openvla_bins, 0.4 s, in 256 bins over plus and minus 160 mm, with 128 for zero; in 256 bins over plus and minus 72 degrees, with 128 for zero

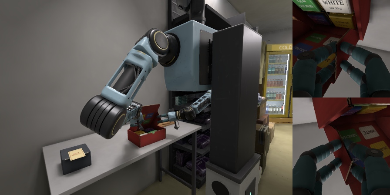R 94 158 969, -86 25 45, -47 -6 -88, 0, tips 18 -6 130, 19 8 132, -19 9 131, -19 -6 130. L -65 157 848, -2 47 88, -90 38 -23, 0, tips 19 5 130, 19 -9 131, -19 -8 132, -19 6 130. Base. Camera 398, -3 -99 -11

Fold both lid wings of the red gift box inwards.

128 128 128 128 128 128 1 128 126 129 128 130 130 128 130 129 128 124 130 128 128 128 128 128 128 8 128 140 132 128 109 137 128 107 138 128 144 135 128 128 128
